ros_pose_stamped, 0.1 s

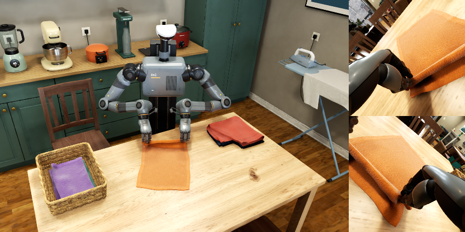R 399 -109 820, 0 -1 -100, 99 17 0, 1, tips 15 36 124, 24 52 125, 6 56 126, -13 47 121. L 401 112 823, 1 1 -100, -100 1 -1, 0, tips 16 -39 123, 24 -53 125, 6 -52 125, -13 -47 121. Base. Camera 1878 -77 1915, -85 7 -53, 7 100 3
right_pose: {position: {x: 0.3990, y: -0.1086, z: 0.8196}, orientation: {x: 0.644, y: 0.765, z: -0.003, w: 0.002}}
right_gripper: {position: 0.0011}
right_thumb: {thumb_x: 0.0154, thumb_y: 0.0362, thumb_z: 0.1241}
right_index: {index_x: 0.0239, index_y: 0.0515, index_z: 0.1250}
right_middle: {middle_x: 0.0056, middle_y: 0.0562, middle_z: 0.1262}
right_ring: {ring_x: -0.0126, ring_y: 0.0473, ring_z: 0.1209}
left_pose: {position: {x: 0.4013, y: 0.1117, z: 0.8228}, orientation: {x: -0.704, y: 0.710, z: -0.002, w: 0.006}}
left_gripper: {position: 0.0000}
left_thumb: {thumb_x: 0.0163, thumb_y: -0.0391, thumb_z: 0.1230}
left_index: {index_x: 0.0240, index_y: -0.0528, index_z: 0.1249}
left_middle: {middle_x: 0.0056, middle_y: -0.0518, middle_z: 0.1251}
left_ring: {ring_x: -0.0126, ring_y: -0.0474, ring_z: 0.1209}
base: {forward: 0.0000, left: 0.0000, turn_left: 0.000}

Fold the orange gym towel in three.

right_pose: {position: {x: 0.3934, y: -0.1088, z: 0.8064}, orientation: {x: 0.644, y: 0.765, z: -0.002, w: 0.002}}
right_gripper: {position: 0.0000}
right_thumb: {thumb_x: 0.0217, thumb_y: 0.0716, thumb_z: 0.1063}
right_index: {index_x: 0.0219, index_y: 0.0309, index_z: 0.1150}
right_middle: {middle_x: 0.0056, middle_y: 0.0427, middle_z: 0.1194}
right_ring: {ring_x: -0.0130, ring_y: 0.0472, ring_z: 0.1209}
left_pose: {position: {x: 0.3953, y: 0.1121, z: 0.8092}, orientation: {x: -0.705, y: 0.710, z: -0.002, w: 0.005}}
left_thumb: {thumb_x: 0.0213, thumb_y: -0.0703, thumb_z: 0.1074}
left_index: {index_x: 0.0219, index_y: -0.0331, index_z: 0.1151}
left_middle: {middle_x: 0.0056, middle_y: -0.0402, middle_z: 0.1189}
left_ring: {ring_x: -0.0130, ring_y: -0.0473, ring_z: 0.1209}
